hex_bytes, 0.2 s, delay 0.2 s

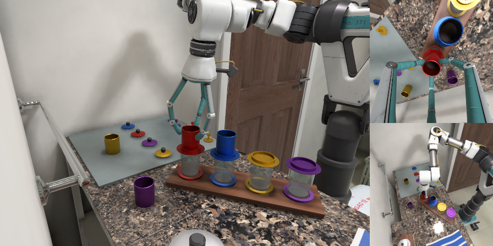R 19 249 600, -10 99 10, -42 5 -90, 44, tips 0 -27 199, 25 15 199, -25 16 199. Base. Camera 1310, 0 35 94, 100 -1 0

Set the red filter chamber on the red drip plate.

800800800800800800CC680077F81A8B886383873A867839800800800
